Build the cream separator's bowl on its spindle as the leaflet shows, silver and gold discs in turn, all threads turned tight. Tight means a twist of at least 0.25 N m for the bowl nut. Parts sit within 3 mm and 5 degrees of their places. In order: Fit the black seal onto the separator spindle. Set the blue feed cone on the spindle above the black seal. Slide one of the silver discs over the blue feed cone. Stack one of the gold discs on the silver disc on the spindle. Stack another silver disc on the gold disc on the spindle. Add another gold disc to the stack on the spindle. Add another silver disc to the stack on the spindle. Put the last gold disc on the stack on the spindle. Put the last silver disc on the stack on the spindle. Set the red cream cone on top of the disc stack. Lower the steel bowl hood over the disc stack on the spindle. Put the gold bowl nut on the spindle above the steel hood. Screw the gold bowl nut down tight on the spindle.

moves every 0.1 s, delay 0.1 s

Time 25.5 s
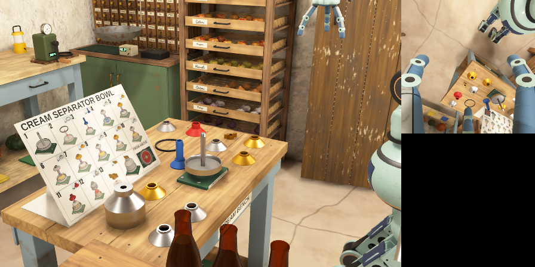C523 R608562632500600500458500409142t500418647i571541647m429541647e654496558

hold
B502502500
B506505499
B511511497
B517517495
B522522494
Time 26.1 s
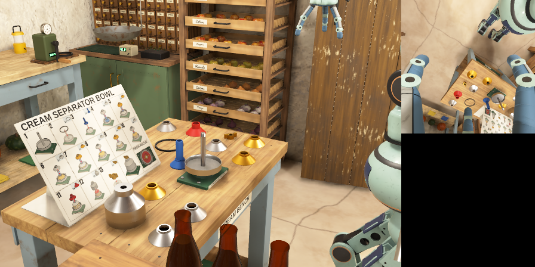C523 R604562631499600500458499409142t500418647i571541647m429541647e651496557

B526526493
B530530493
B533532492
B535534491
B536535490
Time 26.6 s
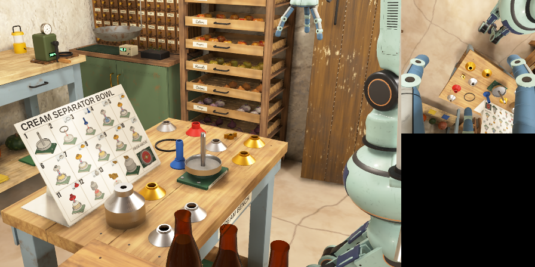C523 R585562624499600500455499411142t500418647i571541647m429541647e632496550

B536536491
B536536491
B535534491
B533532492
B529528493
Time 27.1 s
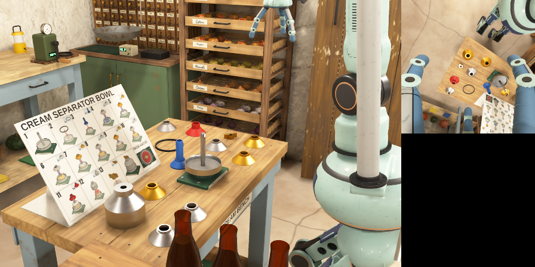C523 R562562618499600500452500412142t500418647i571541647m429541647e605496542

B525524494
B521520494
B516516496
B510510497
B504505499
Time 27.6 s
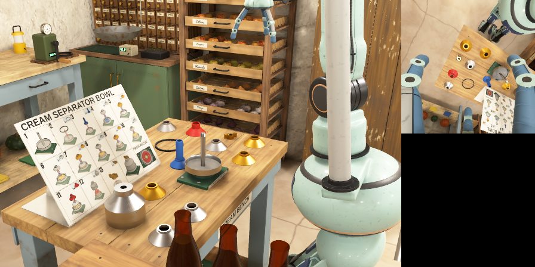C523 R547562615500600500450500413142t500418647i571541647m429541647e588496538

hold
hold
hold
hold
hold
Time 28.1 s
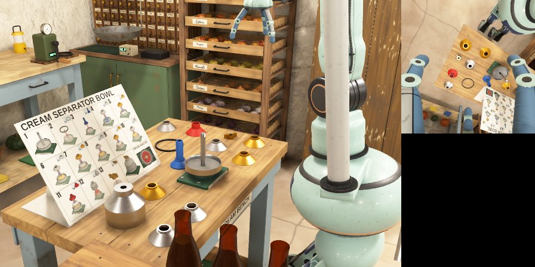C523 R547562614499600500450500413142t500418647i571541647m429541647e586496537

hold
hold
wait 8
R495506501t500503500i497498500m503498500
R490513501t500512500i490494500m510494500
R485519502499500500500i490494500m510494500
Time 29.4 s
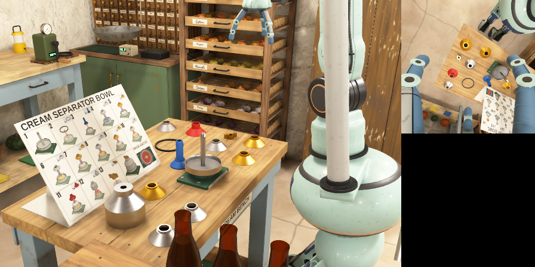C523 R546564615500600500450500413142t500420647i569540647m431540647e586496538

R482522503499500501500t500510499i491495499m509495499
R479526503499500501500t500507499i491495499m509495499
R477529503499500501500t500506500i490495500m510495500
R475531503499500501500t500505500i489494500m511494500
R475532503499500501500t500506500i489494500m511494500
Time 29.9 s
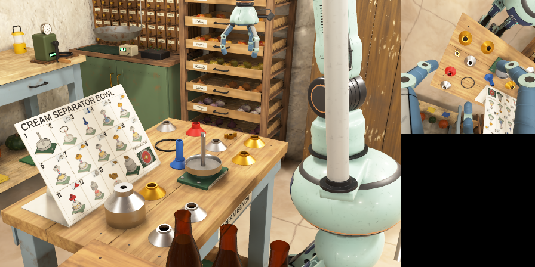C523 R535577616499600498450497413108t500435646i553531647m447531647e582497545

R476531503498500502500t500507500i490494500m510494500
R476530503t500508500i490494499m510494499
R475531504499500501500t500509500i490494495m510494495
R474532504499500501500t500509500i490494491m510494491
R475531503t500509500i488493487m512493487
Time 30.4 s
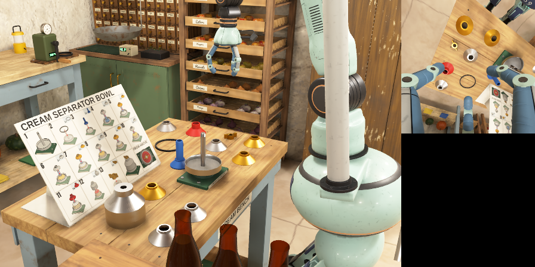C523 R521594618498600495450494413076t500447646i537521644m463521644e573500556

R476530503499500501500t500511496i490494491m510494491
R475531503499500502500t500512493i490494495m510494495
R475532504499500502500t500512489i491495498m509495498
R476530503499500501500t500512489i495497499m505497499
R475531503499500501500t500510493i496497500m504497500
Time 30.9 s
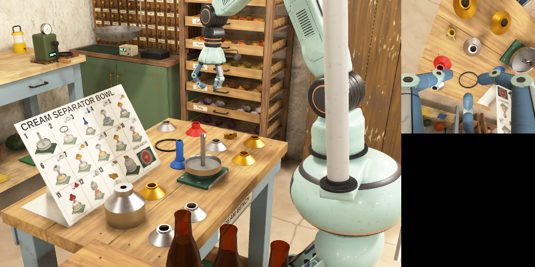C523 R507611619496600492451491414040t500465638i521512633m479512633e562507566

R476531504499500501500t500508497
R475531504499500501500t500506499i498499500m502499500
R475530503499501502500t500505500
R475531503499500502500t500504500
R476531503499500501500t500504500i498499499m502499499
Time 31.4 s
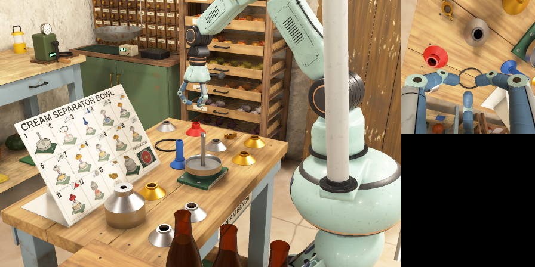C523 R494628621495599490450489414028t500476633i519511633m481511633e550517576

R476532503499500501500t500504498i495497497m505497497
R475531503499500502500t500501500i500501500m500501500
R476529504499500502500i501501501m499501501
R478527504499500501500
R480526503
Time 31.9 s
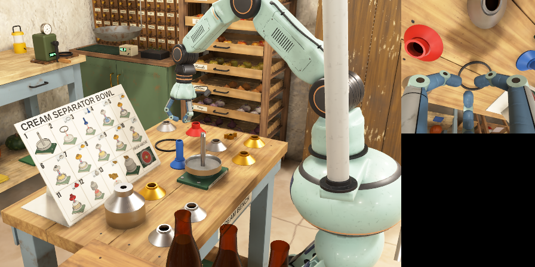C523 R480645623493599487451486414025t500479632i517510632m483510632e539531583

R484521502499500501500i501500500m499500500
R488515501
R494508501
hold
R500500500
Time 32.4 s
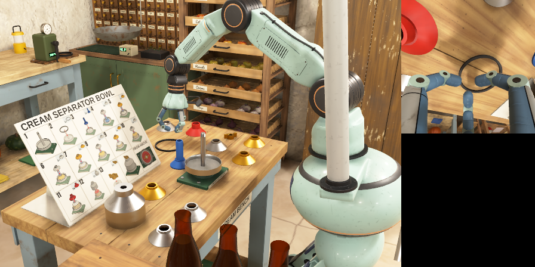C523 R474653624493599486451484414026t500479633i518510633m482510633e532541587

hold
R500501500
R502506500
R503513500
R503518501
R503521501
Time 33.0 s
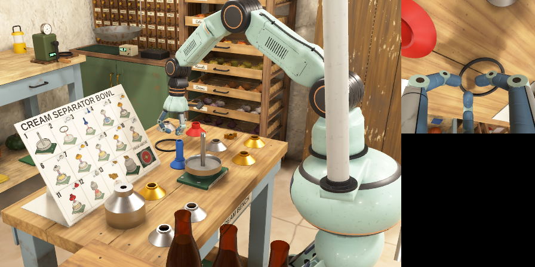C523 R475657624492599486451484414026t500479633i518511633m482510633e532542587

R501518500
R500514500
R500507500
hold
hold
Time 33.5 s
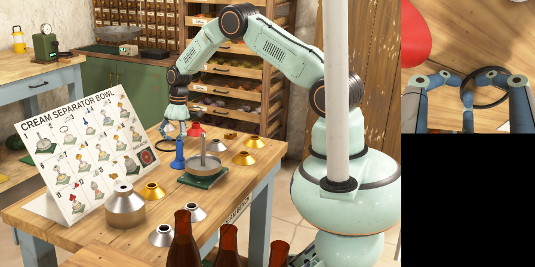C523 R475664624492599486451484414026t500480632i518510633m482510633e530546589

Rt500504501i496498500m504498500
hold
Rt500504501i496498500m504498500
Rt500503500i496497500m504497500
Rt500503500i496497500m504497500
Rt500503500i496497500m504497500
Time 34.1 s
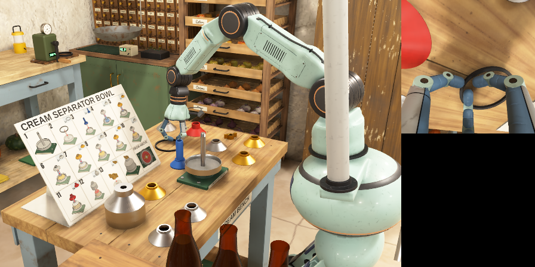C523 R475664624492599486451484414016t500485632i514508633m486508633e530546589

Rt500504501i495498500m505498500
Rt500504501i495498500m505498500
Rt500499500i495497500m505498500
Ri496497500m504497500
Rt500501499i499499499m501499499
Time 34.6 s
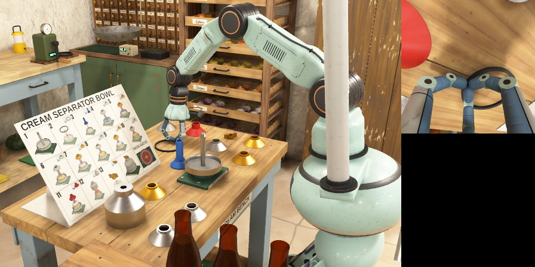C523 R475664624492599486451484414004t500489633i508505633m492505633e530546589

Rt500505498i497498496m503497496
Rt500506498i496498496m504498496
Rm504497496
Ri495496496m505496496
Rt500505497i494496495m506496495
Rt500506497i494495495m506495495
R500500500t500506496i493495494m507495494
R500497500
R500492500t500507496i492494493m508494493
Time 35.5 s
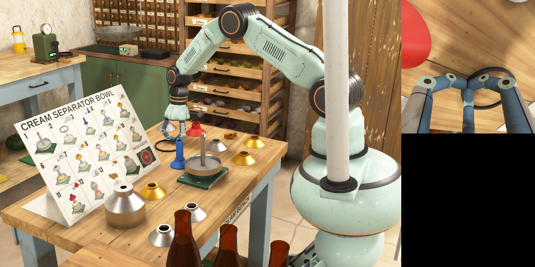C523 R475664624492599486451484414003t500489633i507505633m493505633e530546589

R500484500
R501477498
R504467492501500500500
R507460485
R512462475
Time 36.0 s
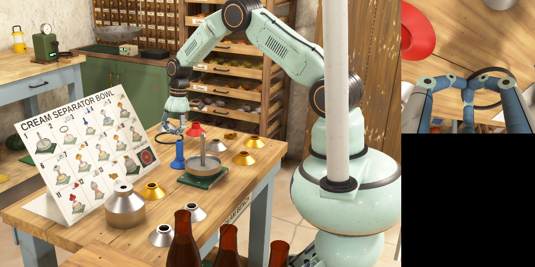C523 R476654622492599487451485414003t500489633i507505633m493505633e533539586

R517468466
R519472460500500499500
R520475459
R521476458500500499500
R521476458
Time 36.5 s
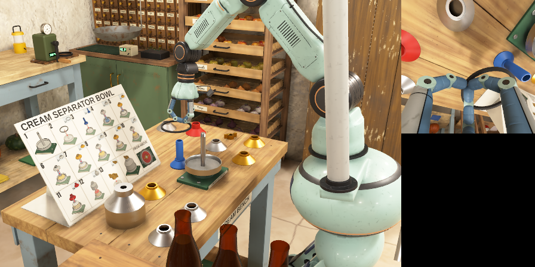C523 R485637604492599488451486414003t500489633i507505633m493505633e543519572

R520477459500500499500
R520477459
R520476459
R520478460500500499500
R519486462
